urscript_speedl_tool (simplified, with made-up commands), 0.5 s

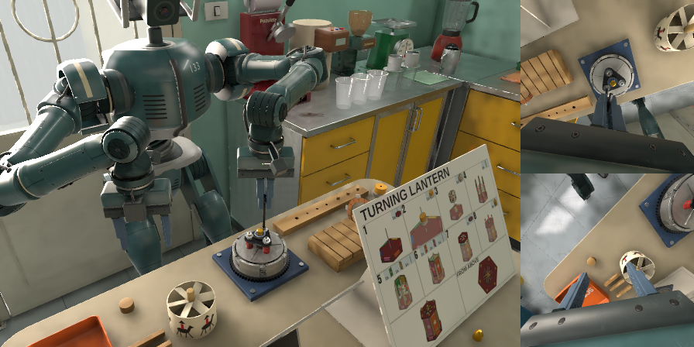R -209 480 565, 1 100 0, 99 -1 11, 68. L 13 471 680, 0 100 0, -100 0 -4, 5. Base. Camera 1456, 0 51 86, 100 -1 0

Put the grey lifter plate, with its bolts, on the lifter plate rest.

right: speedl(in_tool([0.000, 0.000, 0.000, 0.00, 0.00, 0.00]), a=5)
right: rq_move(98)
left: speedl(in_tool([-0.012, -0.015, 0.000, 0.01, 0.02, -2.23]), a=5)
left: rq_move(255)
set_base([0.000, 0.000, 0.000])
